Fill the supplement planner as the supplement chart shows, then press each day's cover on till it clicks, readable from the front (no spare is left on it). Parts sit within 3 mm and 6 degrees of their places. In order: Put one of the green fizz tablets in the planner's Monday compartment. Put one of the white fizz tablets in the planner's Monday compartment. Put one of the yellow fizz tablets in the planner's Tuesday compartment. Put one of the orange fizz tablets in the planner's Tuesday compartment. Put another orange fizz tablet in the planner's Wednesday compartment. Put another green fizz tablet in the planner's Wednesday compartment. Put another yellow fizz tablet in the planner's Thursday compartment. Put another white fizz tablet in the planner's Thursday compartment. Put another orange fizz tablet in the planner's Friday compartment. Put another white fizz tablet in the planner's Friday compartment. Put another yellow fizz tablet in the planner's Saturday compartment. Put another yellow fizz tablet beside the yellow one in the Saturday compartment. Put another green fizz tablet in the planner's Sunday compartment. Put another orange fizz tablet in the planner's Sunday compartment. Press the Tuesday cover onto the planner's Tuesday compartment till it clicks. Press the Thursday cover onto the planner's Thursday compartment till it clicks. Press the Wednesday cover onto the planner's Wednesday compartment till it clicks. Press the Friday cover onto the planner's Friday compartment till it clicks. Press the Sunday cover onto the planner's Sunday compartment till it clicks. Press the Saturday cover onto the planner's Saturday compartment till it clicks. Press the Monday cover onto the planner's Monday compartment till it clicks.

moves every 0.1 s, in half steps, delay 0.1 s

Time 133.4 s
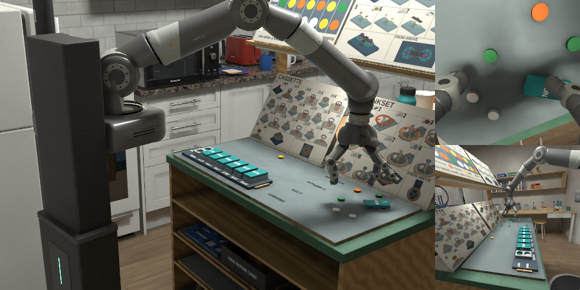C518 R602650627499600500600501498088t500443676i530623659m500555678r470621661e518527625

R570520457500516498500
R550528471500510498500
R528520486499506496500r500503497
hold
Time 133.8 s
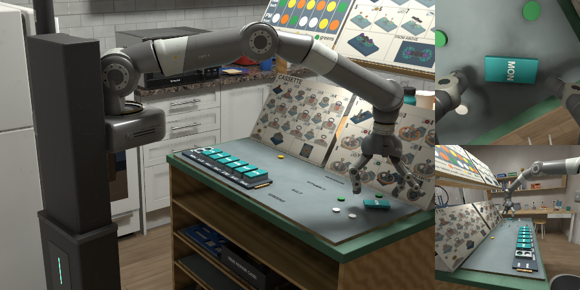C518 R616655619499600500599501488088t500443676i530623659m500555678r470619662e525547620

R500498500500500498500r500503497
Rr500506495
R500502500
R500502502t500502500i500502498m500497500
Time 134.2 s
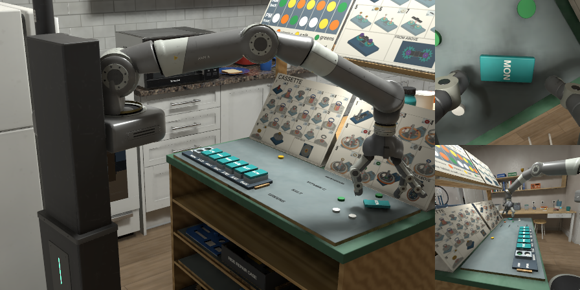C518 R616655619500600500599500487088t500443676i530623659m500555678r470620661e525548620

R500516502t500505500m500495500r500503497
R502536500m500495500
R502542500t500505500m500495500
R500530500t500505500m500495499
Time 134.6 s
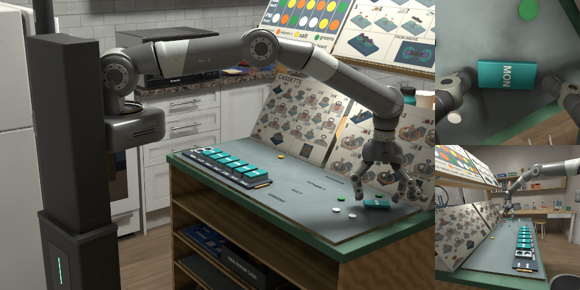C518 R617660619500600500599500487080t500447676i530622659m500550678r470622659e526551620

R498512500t500505498m500495497
R500504500t500505496m500495495
Rt500503498m500497497
R500500500t500509500i500501499m500486499r500502498
